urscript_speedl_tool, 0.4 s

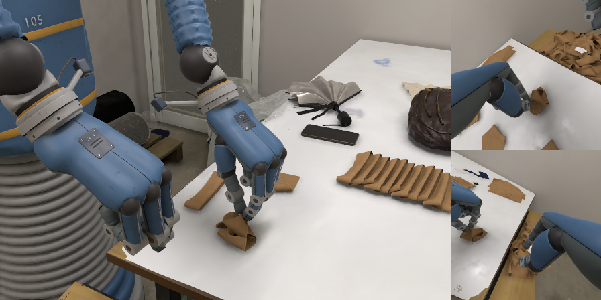R -130 464 581, 7 99 12, 87 0 -49, 14, tips 26 47 198, 29 102 200, 11 70 120, -18 65 106. L 43 561 792, 1 100 1, -77 0 64, 0, tips 26 -64 196, 30 -88 199, 11 -72 101, -18 -69 90. Camera 1411, 0 47 88, 100 0 0

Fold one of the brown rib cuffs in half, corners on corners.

speedl(in_tool([0.000, -0.001, 0.000, 0.00, 0.00, 0.00]), a=5) # right
rq_move(233) # right
set_thumb([0.000, 0.000, 0.000]) # right
set_index([0.000, 0.000, 0.000]) # right
set_middle([0.000, 0.000, 0.000]) # right
set_ring([0.000, 0.000, 0.000]) # right
speedl(in_tool([-0.040, -0.001, 0.026, 0.00, 0.00, 0.00]), a=5) # left
rq_move(255) # left
set_thumb([0.000, 0.000, 0.000]) # left
set_index([0.000, 0.000, 0.000]) # left
set_middle([0.000, 0.000, 0.000]) # left
set_ring([0.000, 0.000, 0.000]) # left
